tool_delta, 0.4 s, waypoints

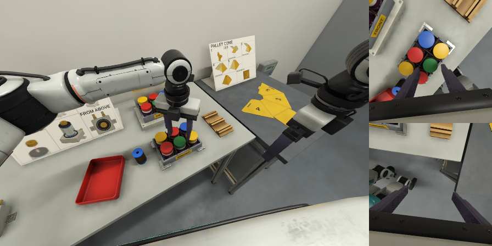R 305 336 200, 0 100 0, 88 0 48, 128. L -20 385 285, 0 100 0, 96 0 -28, 61. Base. Camera 515, 0 75 66, 100 0 0

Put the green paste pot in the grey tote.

R500500500500500500501 L465514441500499500550
